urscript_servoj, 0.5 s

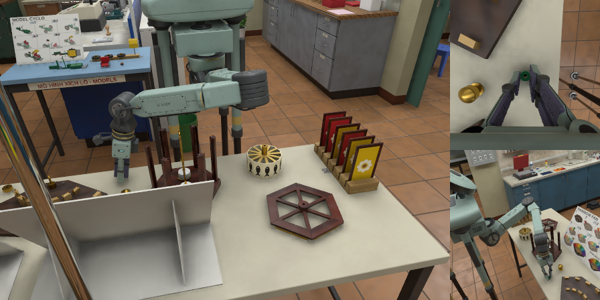R joints -15 105 90 129 82 67 -19, 461 -343 24, -2 -24 -97, -100 8 0, 17. Torso joints 600. Base. Camera 1348 -186 644, -82 18 -54, 23 97 -3
servoj([-0.2702, 1.8387, 1.5660, 2.2475, 1.4347, 1.1780, -0.3313])
rq_move(220)
set_torso([0.600])
set_base([0.000, 0.000, 0.0000])

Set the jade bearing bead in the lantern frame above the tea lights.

servoj([-0.3327, 1.8837, 1.4377, 2.2369, 1.3090, 1.2454, -0.2775])
rq_move(230)
